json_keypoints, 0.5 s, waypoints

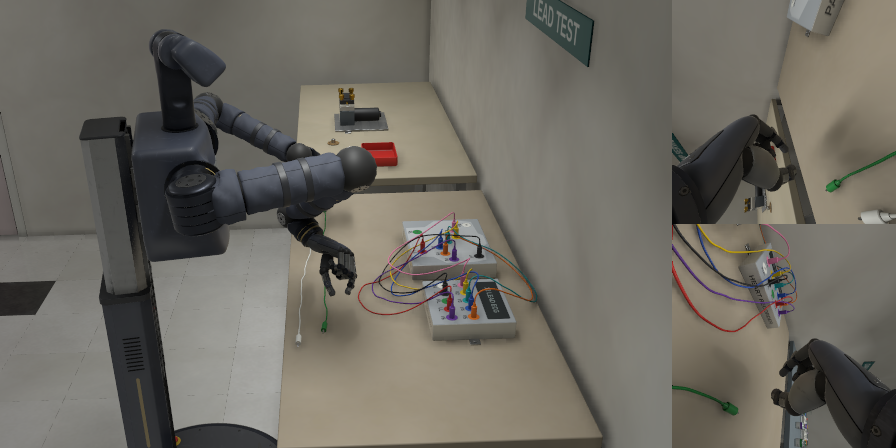R 372 -121 96, -10 -68 -73, 93 -33 18, 11, tips 15 28 124, 16 65 126, 6 43 74, -10 40 66, -21 39 60. L 488 484 97, 13 64 -76, -99 10 -8, 10, tips 15 -29 124, 15 -65 126, 6 -43 74, -10 -40 66, -21 -39 59. Base. Camera 86 -1652 1008, 16 89 -43, 98 -19 -2
{"right": {"points": [384.3, -39.5, 183.3, 358.1, -115.8, 93.2, 386.9, -125.9, 98.7], "thumb": [15.2, 28.3, 124.2], "index": [15.7, 65.1, 125.7], "middle": [5.8, 43.5, 74.2], "ring": [-9.9, 40.1, 66.3], "little": [-21.1, 38.7, 59.9]}, "left": {"points": [472.8, 407.4, 187.9, 472.9, 485.9, 95.9, 502.9, 483.0, 98.4], "thumb": [15.0, -28.7, 124.5], "index": [15.5, -64.8, 125.6], "middle": [6.0, -43.1, 74.4], "ring": [-9.6, -39.9, 66.2], "little": [-21.3, -39.1, 59.4]}, "base": [0.0, 0.0, 0.000]}

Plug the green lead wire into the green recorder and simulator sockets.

{"right": {"points": [343.8, -33.5, 126.3, 315.8, -122.9, 49.7, 345.8, -128.4, 51.3], "thumb": [15.2, 28.9, 124.4], "index": [15.5, 65.0, 125.7], "middle": [5.7, 43.7, 74.3], "ring": [-10.0, 40.1, 66.8], "little": [-20.9, 38.6, 60.0]}, "left": {"points": [432.4, 429.4, 127.2, 434.6, 523.1, 50.7, 464.5, 518.8, 52.3], "thumb": [15.1, -28.2, 124.8], "index": [15.3, -64.8, 125.6], "middle": [5.9, -43.1, 74.5], "ring": [-9.6, -39.9, 66.4], "little": [-21.6, -39.5, 59.2]}, "base": [-0.1, 0.0, 0.000]}
